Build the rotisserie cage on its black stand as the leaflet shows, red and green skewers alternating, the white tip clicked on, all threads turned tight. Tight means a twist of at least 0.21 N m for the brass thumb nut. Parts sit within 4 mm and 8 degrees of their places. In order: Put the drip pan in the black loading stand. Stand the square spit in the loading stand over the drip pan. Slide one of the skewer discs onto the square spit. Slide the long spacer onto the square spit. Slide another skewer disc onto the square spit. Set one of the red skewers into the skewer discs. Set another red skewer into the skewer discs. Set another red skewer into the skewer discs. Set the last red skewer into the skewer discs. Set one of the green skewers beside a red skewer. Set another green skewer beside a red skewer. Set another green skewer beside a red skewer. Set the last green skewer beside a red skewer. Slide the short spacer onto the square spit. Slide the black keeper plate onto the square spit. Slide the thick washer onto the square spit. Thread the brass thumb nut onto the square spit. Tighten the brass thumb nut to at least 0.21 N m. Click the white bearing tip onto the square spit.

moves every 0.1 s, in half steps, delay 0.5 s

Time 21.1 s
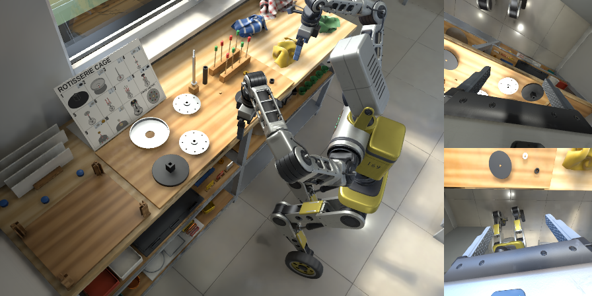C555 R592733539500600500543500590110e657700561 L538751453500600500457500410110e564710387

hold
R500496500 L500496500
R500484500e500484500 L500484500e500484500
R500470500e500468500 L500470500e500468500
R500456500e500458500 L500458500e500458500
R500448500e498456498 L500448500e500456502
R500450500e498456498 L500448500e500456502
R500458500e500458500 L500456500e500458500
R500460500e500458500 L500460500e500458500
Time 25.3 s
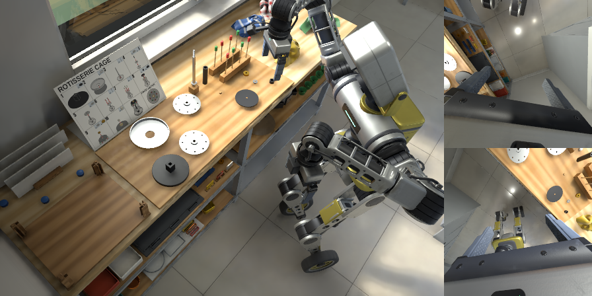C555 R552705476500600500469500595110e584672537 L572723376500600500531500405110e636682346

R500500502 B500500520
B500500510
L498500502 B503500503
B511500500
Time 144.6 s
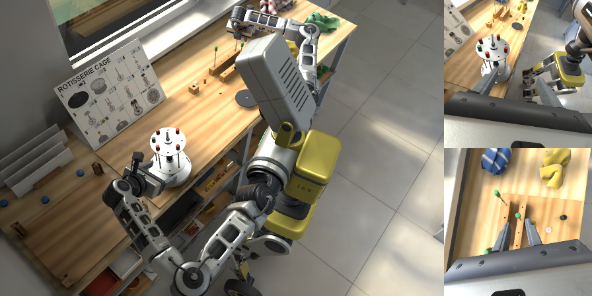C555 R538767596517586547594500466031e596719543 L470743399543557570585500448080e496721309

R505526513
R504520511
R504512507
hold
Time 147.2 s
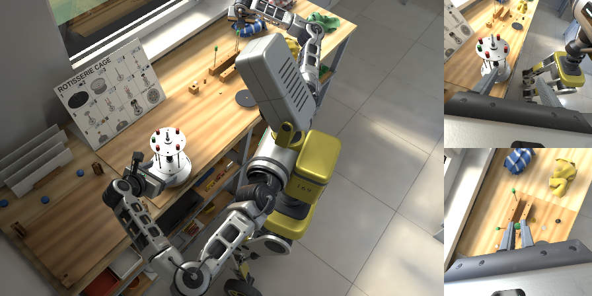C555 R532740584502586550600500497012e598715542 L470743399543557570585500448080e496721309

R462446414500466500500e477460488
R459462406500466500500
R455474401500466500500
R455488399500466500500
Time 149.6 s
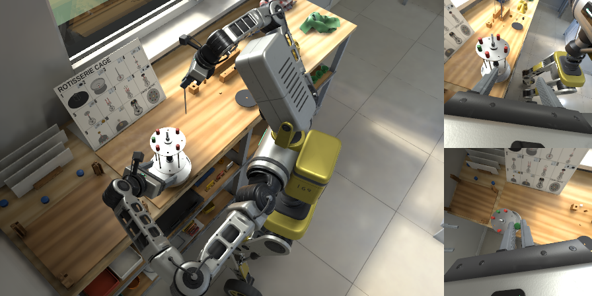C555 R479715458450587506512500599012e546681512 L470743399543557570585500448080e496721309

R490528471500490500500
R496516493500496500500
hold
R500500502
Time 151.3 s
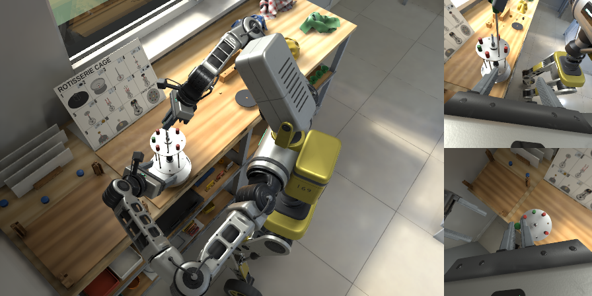C555 R469728431449586490481501598012e531687500 L470743399543557570585500448080e496721309

hold
hold
R500520500e500498500
R500542500
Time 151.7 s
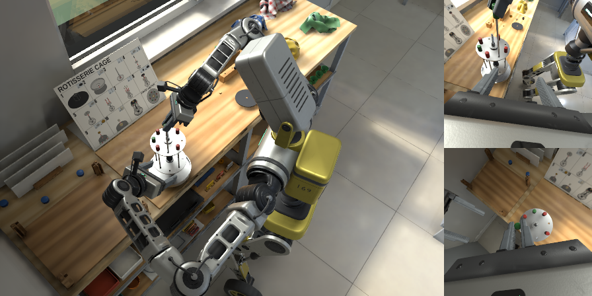C555 R469731431449586490481501598012e530688500 L470743399543557570585500448080e496721309

R500560500
R500572500
R500578500
R500576500
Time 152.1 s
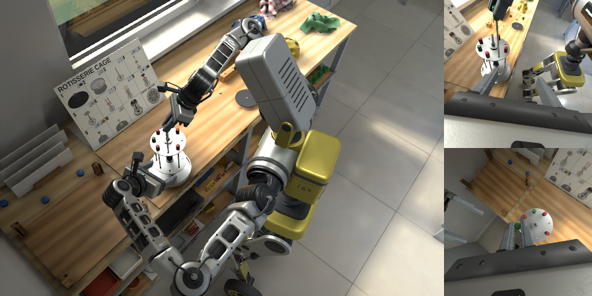C555 R469731431449586490481501598012e530688500 L470743399543557570585500448080e496721309

R500558500
R502538498
R502518498
R500506500
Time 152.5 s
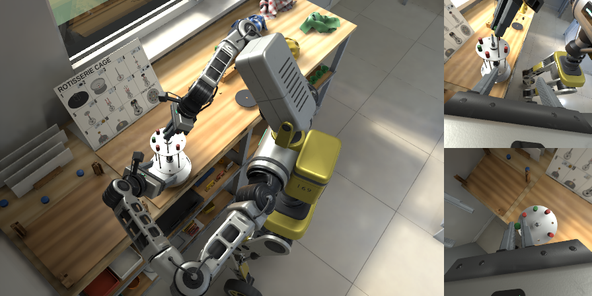C555 R468745431449586490481501598012e527693501 L470743399543557570585500448080e496721309

hold
hold
hold
R500502500
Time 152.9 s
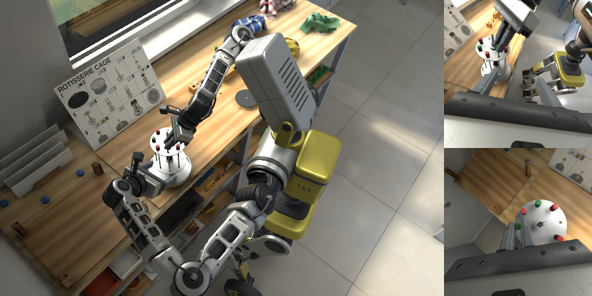C555 R468756431449586490481501598012e525696501 L470743399543557570585500448080e496721308

R500506500
R500510500
R500510500
R500510500
R500510500
R500512500
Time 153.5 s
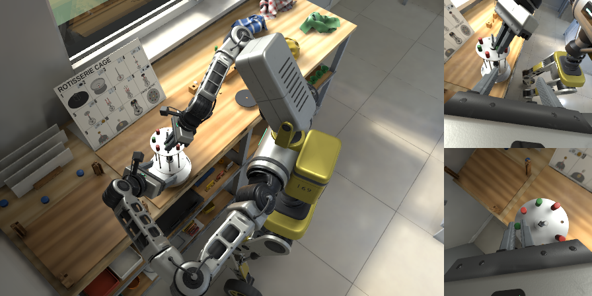C555 R468757431449586490481501598012e525697501 L470743399543557570585500448080e496721308

R502512500
R502510500
R500510500
R500510500
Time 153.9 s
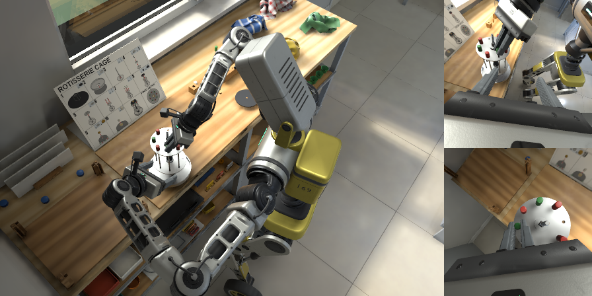C555 R468759431449586490481501598012e525698501 L470743399543557570585500448080e496721308

R500508500
hold
R500502500
hold
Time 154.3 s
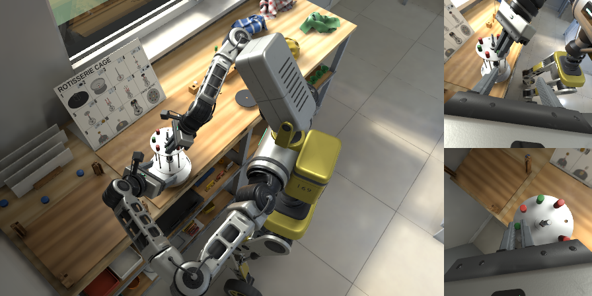C555 R469762431449586490481501598012e524699501 L470743399543557570585500448080e496721309

hold
hold
R500500500500502500511
hold
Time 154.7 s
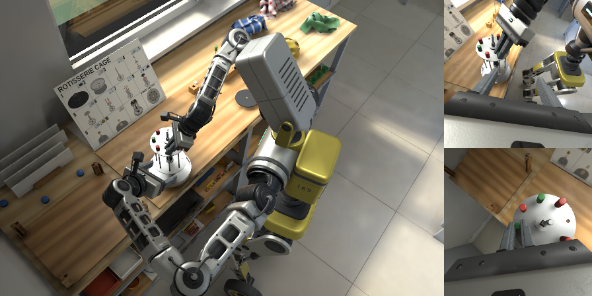C555 R469763431449586490481501598012e524700501 L470743399543557570585500448080e496721308

R500500500500500500500
hold
hold
R509484502
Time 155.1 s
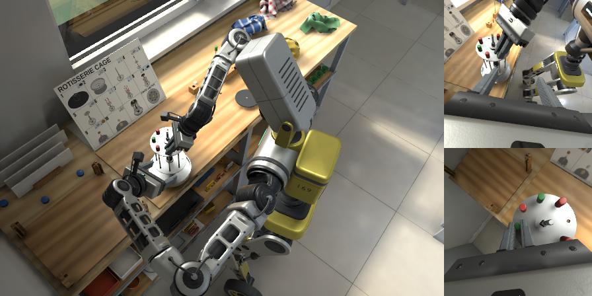C555 R468763431449586490481501598012e524700501 L470743399543557570585500448080e496721309

R522462506500500500507
R533456532500508500500
R537464564500518500500e546470544
R533480591500524500500e554478556
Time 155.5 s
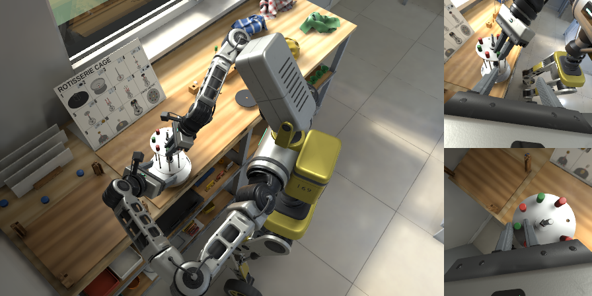C555 R469763431449586490482501598023e524700501 L470743399543557570585500448080e496721309

R527496605500530498500
R524506609500532498500
R523508612502532498500
R525506611502532500500
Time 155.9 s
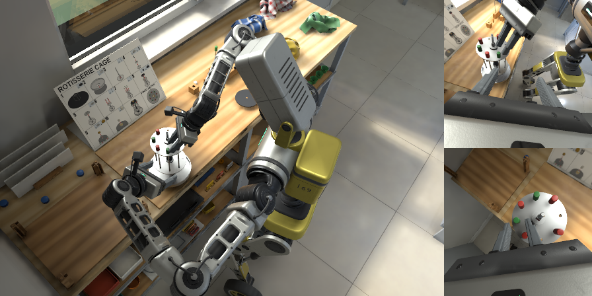C555 R474756436449585492486501599030e530694507 L470743398543557570585500448080e496721308

R524506609500534500500e563508550
R524506609500534498500e564510544
R524506609502532498500e566516544
R527508611502532500500e565522540
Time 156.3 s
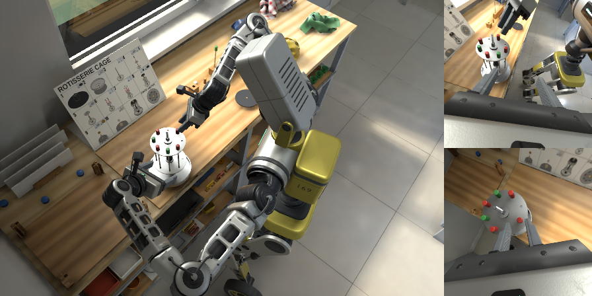C555 R480755458449586503508502600030e543695521 L470743399543557570585500448080e496721308

R527506611500532500500e566522534
R526506609500532498500
R526506609502534498500
R524506609502534500500
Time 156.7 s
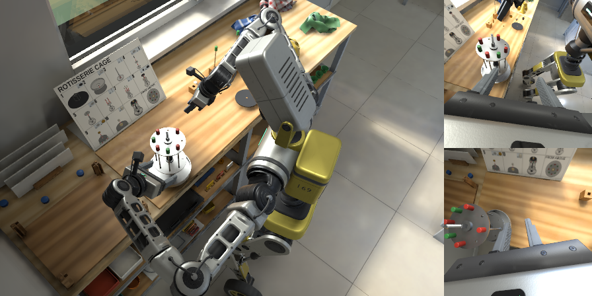C555 R484756480451586514529502596030e553696529 L470743399543557570585500448080e496721308

R524506609500532500500
R526506609500532500500
R528508609502532500500e545520509
R528508609502534498500e536518507
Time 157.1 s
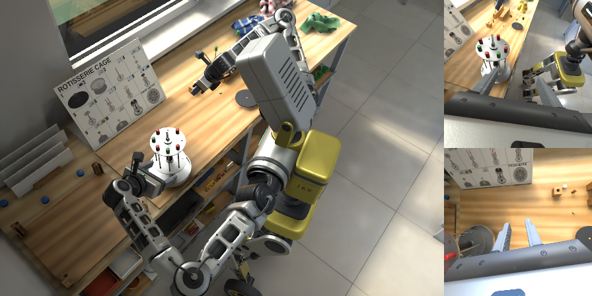C555 R491758507457586526554501584030e571703539 L470743399543557570585500448080e496721308

R526504609500534500500e529516504
R526506607500532500500
R528506607502532500500
R528506609502532498500
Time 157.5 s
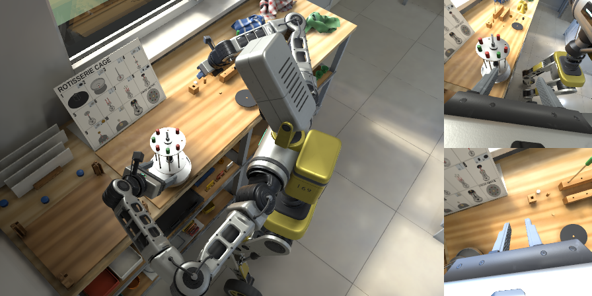C555 R497759531465587536573501568030e582709542 L470743399543557570585500448080e496721308

R528506609500532500500
R527506605500532500500
R526508599502530500500e490498500
R516516570502522500500
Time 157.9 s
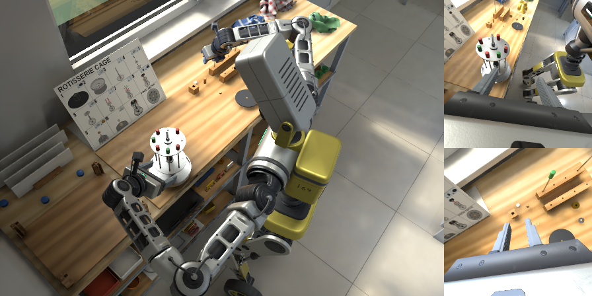C555 R502761551474587542586501551030e587712543 L470743399543557570585500448080e496721308

R507524535502512500500
R502520512
hold
hold
